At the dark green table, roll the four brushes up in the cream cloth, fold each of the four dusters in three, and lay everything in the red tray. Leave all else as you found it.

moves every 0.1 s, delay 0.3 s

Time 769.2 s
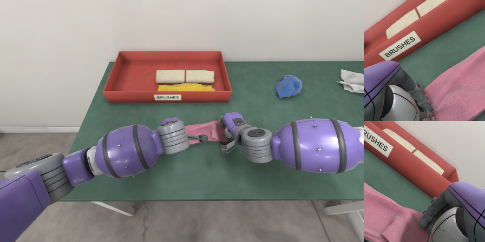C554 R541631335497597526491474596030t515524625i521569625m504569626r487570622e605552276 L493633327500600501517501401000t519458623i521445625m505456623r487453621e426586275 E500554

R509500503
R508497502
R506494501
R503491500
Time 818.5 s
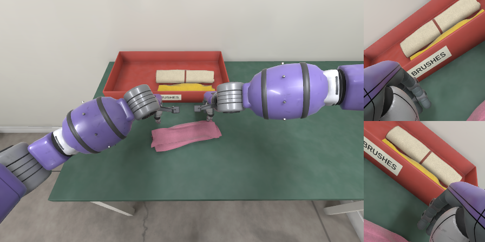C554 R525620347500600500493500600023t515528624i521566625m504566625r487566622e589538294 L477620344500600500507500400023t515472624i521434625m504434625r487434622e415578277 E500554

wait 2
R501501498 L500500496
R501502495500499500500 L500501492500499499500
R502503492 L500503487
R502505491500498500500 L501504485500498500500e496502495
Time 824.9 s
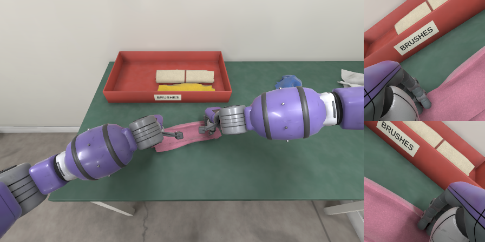C554 R526632338500600500488500599023t515528624i521566625m504566625r487566622e591546291 L478632330500600500512500401022t515471625i521435625m504434626r487434622e414584268 E500554

R500501500
L500501500
hold
R500501500 L500502500
hold
R500501499
R501501494m499500500 L500501495
R502501488 L501501491
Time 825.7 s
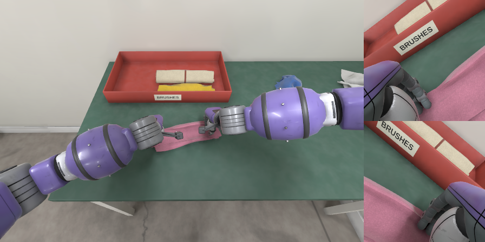C554 R526632338500600500488500599023t515528624i521565625m504565625r487566622e591546291 L478632330500600500512500401022t515472625i521435625m504435625r487434622e414584268 E500554

R502501485 L502501488
R502501484 L502501487
R502501485 L501501488
R502501484 L501501488
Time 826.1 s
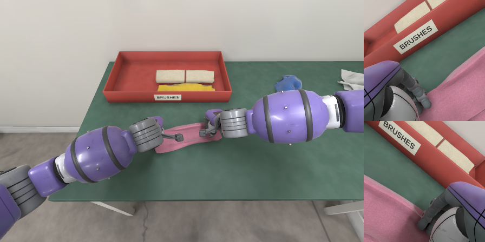C554 R527632335500600500488500599023t515528624i521565625m504566625r487566622e592546290 L478632328500600500512500401022t515471625i521435625m504435625r487434622e414585267 E500554

R502501484 L501502488
R502501485m501499501 L501501488t500501500
R502501485 L501501488t500501499
R502501484 L502501488500500500500m500500499
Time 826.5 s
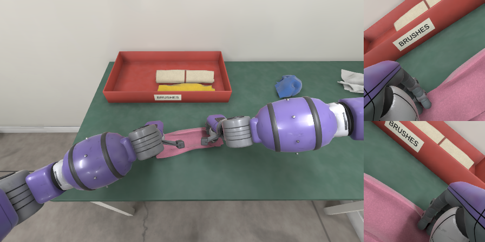C554 R528632328500600500488500599023t515528624i521566625m503566625r487566622e595548288 L479632323500600500512500401022t515471625i521435625m504435625r487434622e413586265 E500554

R502502484 L502501488
R502502484 L502501488
R502501484 L502501488
R502501486 L501501489t500500501m500500501
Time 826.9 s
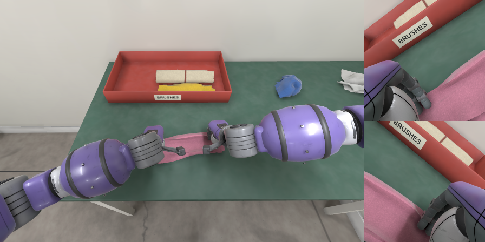C554 R528632322500600500488500599022t515528624i521566625m504565626r487566622e597549285 L479632318500600500512500401022t515472624i521435625m504435625r487434622e413587263 E500554

R502502491
R501502496m499501499 L500501498
hold
hold
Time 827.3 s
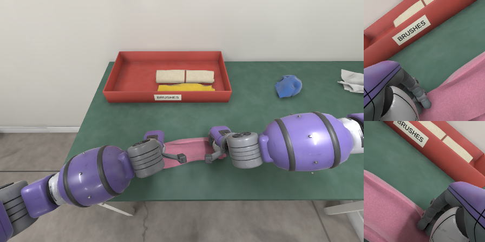C554 R529632316500600500488500599022t515528624i521566625m504565626r487566622e599550283 L480632313500600500512500401022t515472624i521435625m504435625r487434622e412588260 E500554

hold
R500496500500502500500m500500501 L500497500500501500500i499500500
R500491500500503500500 L500492500499502500500
R500486502498503500500 L500486502498503500500
R500483505496503500500 L500483505496503500500i501500500
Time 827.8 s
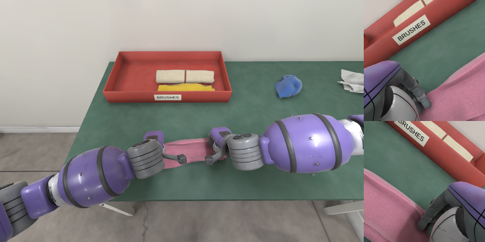C554 R529632316500600500488500599023t515528624i521566625m504566624r487566622e600550282 L480632313500600500512500401022t515471624i521435625m504435625r487434622e412588260 E500554

R500484509494502500500e498483508 L499484509494502499500i501500500
R499486513493501499500 L499485512493501499500
R499488514494501499500 L499488514494501500500
R498490514495501500500 L499491514495501500500
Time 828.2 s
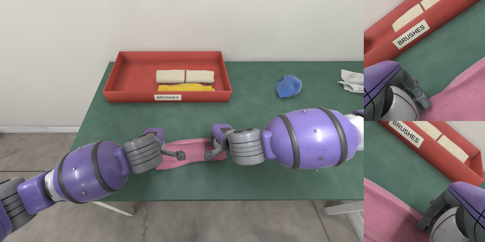C554 R529626317500600496493504600023t515528624i521566625m504566625r487566622e600546284 L480627314500600496508496400022t515472624i521435625m504435625r487434622e411585264 E500554

R500494511496500500500 L500494511496501500500
R500496508 L500496508
R500498504499500500500 L500498504499500500500
Le499496502
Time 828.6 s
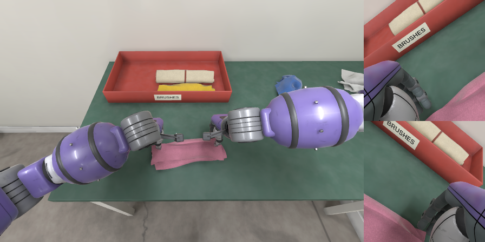C554 R529622322501599488494512599023t515528624i521566625m504566625r487566622e598541287 L479622319501599488507488401022t515472625i521435625m504435625r487434622e413583269 E500554

hold
hold
hold
hold
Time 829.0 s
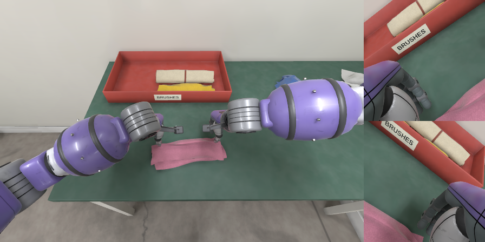C554 R529621324501599486494514599023t515528624i521566625m504566625r487566622e598541287 L480621320501599486507486401022t515472625i521435625m504435625r487434622e413583270 E500554

R500501496501501500500 L500501497501500500500
R501501492502501500500 L499501493502500500500
R503503486504501500500 L499503488504500500500
R504505484505502500500 L499504485505501500500
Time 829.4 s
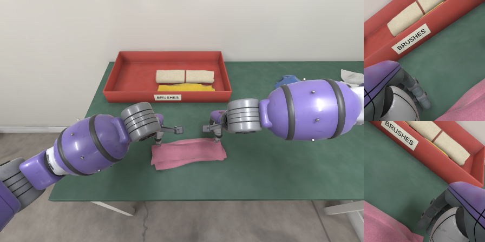C554 R529621324501599486494514599023t515528624i521566625m504566625r487566622e598541287 L479622321500599486507486401022t515472625i521435625m504435625r487434622e413582270 E500554

R504508483505502500500 L500507485505501500500
R503509485506502500500 L499509486506501500500
R502512487506502500500 L499512487506500500500
R501514490505502500500 L500514490505500500500
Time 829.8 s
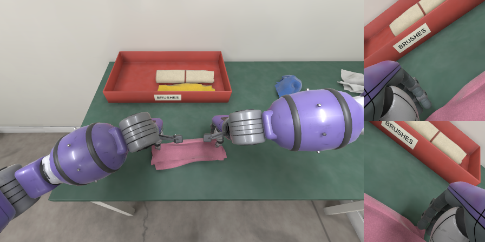C554 R530623319501600491496509600023t515528624i521566625m504566625r487566622e600543285 L479623317500600491506491401022t515472625i521435625m504435625r487434622e411583266 E500554

R500516493e497510499 L500515493
R500514497e497506501 L500514496
R500511499e498505501 L500511499
R500508500e499504500 L500508499
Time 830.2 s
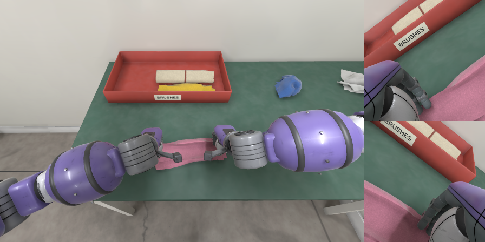C554 R531627314500600499499501600023t515528624i521566625m504566625r487566622e600549282 L479627312500600499506499400022t515472625i521435625m504435625r487434622e409585261 E500554

R500504500 L500504500
hold
hold
hold
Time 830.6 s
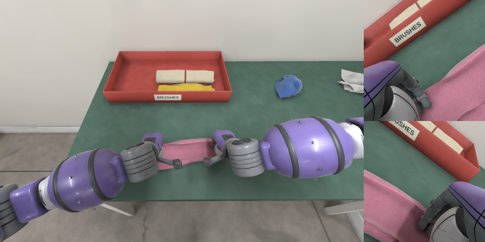C554 R531632313500600500499500600023t515528624i521566625m504566625r487566622e599551282 L479632310500600500505500400022t515472625i521435625m504435625r487434622e409586258 E500554

R500500502 L500500500501501500500
R501500504m501500500
R501500503501500501500
L500500500
R500500500500500500500
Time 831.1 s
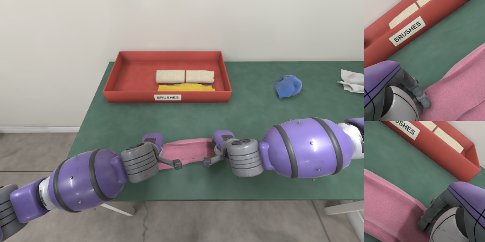C554 R531632313500600500499500600023t515528624i521566625m504565625r487566622e599552282 L479632311500600500505500400022t515472625i521435625m504435625r487434622e409586258 E500554

hold
Rm499500500
hold
R500501500 L500501500
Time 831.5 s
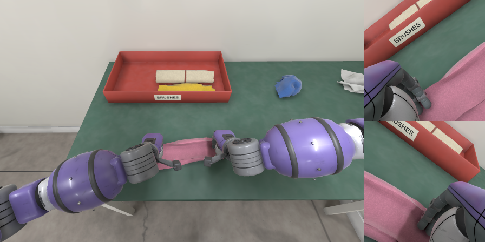C554 R531632314500600500499500600023t515528624i521566625m505565625r487566622e599551282 L479632311500600501505500400022t515472625i521435625m504435625r487434622e409586258 E500554

R500502500 L500502500
R500503500 L500503500
R500503500
R500503499
Rm501501500
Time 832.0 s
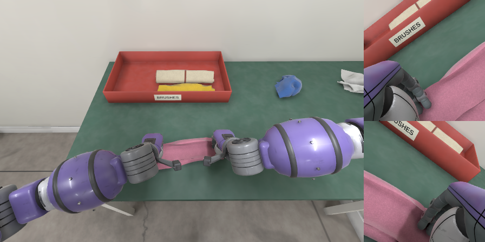C554 R531633314500600500499500600023t515528624i521566625m504565625r487566622e599552282 L479632311500600501505501400022t515472625i521435625m504435625r487434622e409586258 E500554

hold
Rm501501501
Rm500501501 Lm500499500
hold
Rm500501501
Rt500502500i500498500m500499501r500497500 Lt500497500i500503500m500502500r500504500
Rt500504500i500496500m500496500r500495500 Lt500495500i500505500m500504500r500506500
Rt500504500r500495500 Lt500495500i500505500m500504500r500506500
Rt500504500i500496500m500496500r500495500 L500503500t500495500i500506500m500504500r500506500
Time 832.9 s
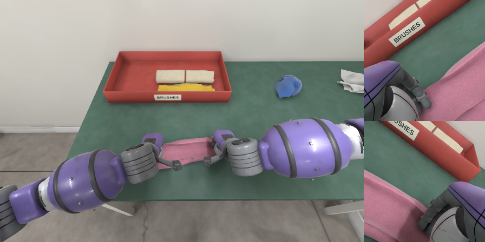C554 R531633314500600501499499600022t515528624i521565625m504565625r487565622e599552282 L479633311500600501505501400022t515472624i521435625m504435625r487434622e409586258 E500554

Rt500504500i500496500m500497501r500495500 Lt500494500i500506500m500504501r500506500
Rt500504500i500496500m500497501r500495500 L500502500t500494499i500506499m500504500r500506499
Rt500505500i500495500m500496501r500495500 Lt501497499i500508499m500505500r500506499
Rt500506500i500495500m500496500r500495500 Lm500506499r500506500
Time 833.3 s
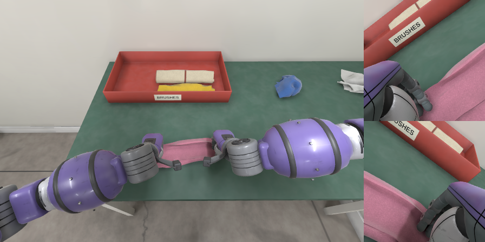C554 R531633314500600501499499600015t515532624i521562625m504561624r487560622e599552282 L479633311500600501505501400015t515469625i521440626m504439625r487441622e409586258 E500554

Rt500507500i500495500m500495500r500495500 Li500506500m500505500r500505500
Rt501507499i500494499m500495500r500495500 Li500506499m500505500r500504500
Rt501509499i500493499m500495500r500495500 Li500506498m500505500
R501503500t501504499i500493499m500495500 L499503499m500506500
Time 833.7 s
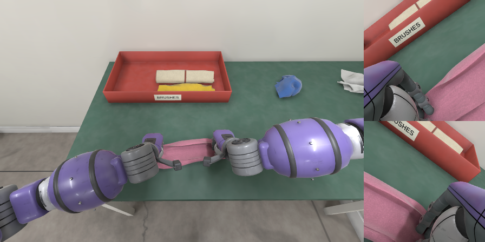C554 R531633314500600501499499600007t514535625i521557626m504556625r487553622e599552282 L479633311500600501505501400006t515466625i521446626m504444625r487449622e409587258 E500554

Rt501507498i499497499m500499499 Lm500506500
R501503499t502522492i498489495m500495497 Lt501484495i499506498m500503498
Rt504536484i498481491m500491495 Lt503469488i498513494m501506495
R501502499t507544477i498476488m501487494 L500503500t505461480i497519490m501509493
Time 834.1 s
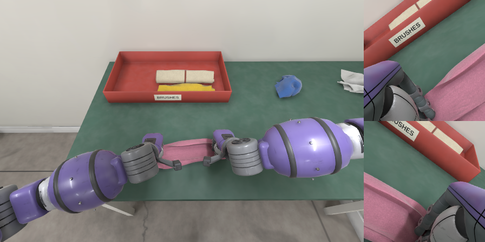C554 R531632314500600501499499600003t514535626i522553626m504552626r487547622e599552282 L479633311500600501505501400001t515467625i522453624m504450626r487453622e409586258 E500554

Rt508542477 Lt505466481i497520489
Ri499475488 Lt506468482i498522488m501509495
L500502500
Rm498487493
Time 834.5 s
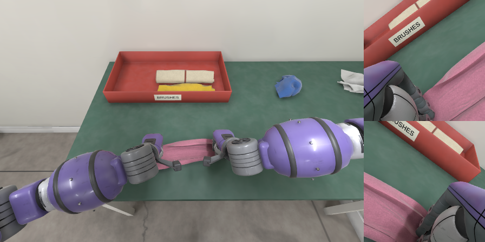C554 R531632314500600501499499600000t513540625i520554626m506553626r487547622e599552282 L479633311500600501505501400000t513456622i521452625m504454623r487453622e409587258 E500554

Lm502508496
L499503500
hold
hold
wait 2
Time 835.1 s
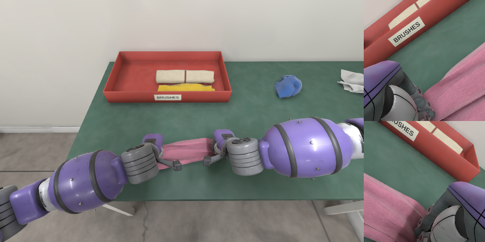C554 R531632314500600501499499600000t514543624i522552626m506553626r487547622e599552282 L479633311501600501505501400000t513455621i521453625m503454623r487453622e409587258 E500554

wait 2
R501498500 L500498500
R501494500 L500494501
R501488500500499500500 L500488502
R500483500t507536479 L500483502500501500500
R500481501 L499481502
R500481501499499500500 L500481502499501500500
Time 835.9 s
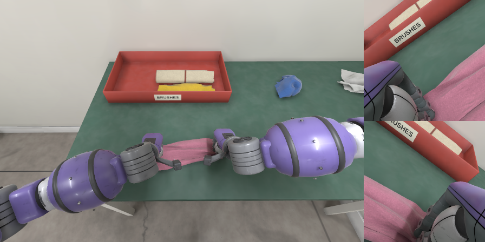C554 R531630314500600500498500600000t514544624i522550625m506553626r487547622e600550282 L479631311500600500504500400000t513455621i521452625m503454623r487453622e409586258 E500554

R500483501 L500483502
R500486501e502489502 L500485502t507471483i498519489m502506496r500496500
R501489500 L500489502
R500492500 L500492501500500501500t505474485i498517490m500506496
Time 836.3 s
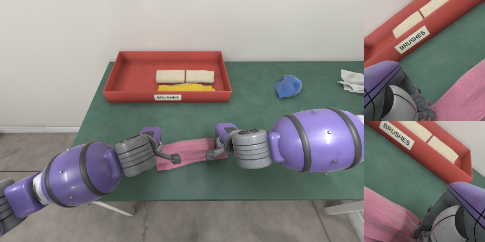C554 R531623314500600500497500600000t514544624i522550625m506553626r487547622e602547281 L479624312500600500503500400000t513455621i521452625m503454623r487453622e408585260 E500554

R500496500 Lt503482490i499514493m498504497
L500499500t502490495i500509496m498501499
Lt502499499i502504499m500498501
Lt501506501i504501500m500497502
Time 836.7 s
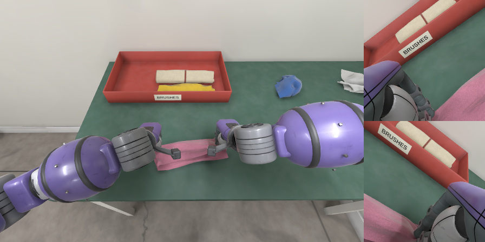C554 R531618314500600499497501600000t514544624i522550625m506553626r487547622e603544282 L479619312500600500503500400000t513454621i519450625m503453623r487449622e409584263 E500554

Li500500501m499497502
L501502499t500509501i501495501m499493502r500495501
L503504499t500515502i501485502m500485501r500488500
L504505498500499500500t500517502i500480501m500481501r501485500
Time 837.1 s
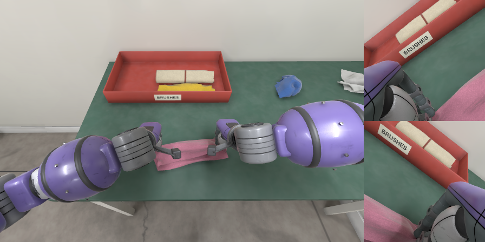C554 R531618314500600499497501600000t514544624i522550625m506553626r487547622e603544282 L479619312499600500503500400000t514458621i522449625m503450625r487449622e409584263 E500554

L505506498500498500500t500513501i499482500m501486499r501490499
L505507497500498500500t501507500i499492499m501493499r500491500
L505508497500498499500t501502500
L504508498500498499500e503502500
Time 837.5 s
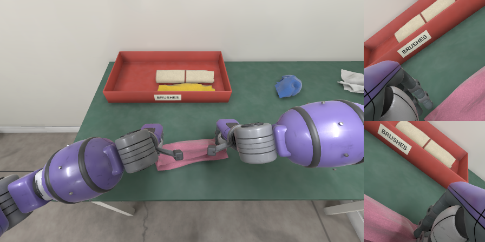C554 R531618314500600499497501600000t514544624i522550625m506553626r487547622e603544282 L480621312499600500504500400027t514475624i523432627m502433627r488436622e410585262 E500554

L504508498500498500500i499501500r500498500
L503508498r500499500
L503508497500499500500t501499501i499501499
L503509497i500501499
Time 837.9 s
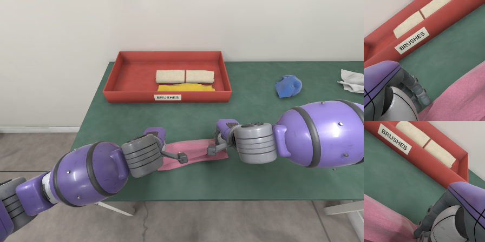C554 R531618314500600499497501600000t514544624i522550625m506553626r487547622e603544282 L482624311500600500507500400035t514478624i522428626m503429626r487429622e412587262 E500554

L503509498500499500500
L502509499
L501508499500499500500
L500508499
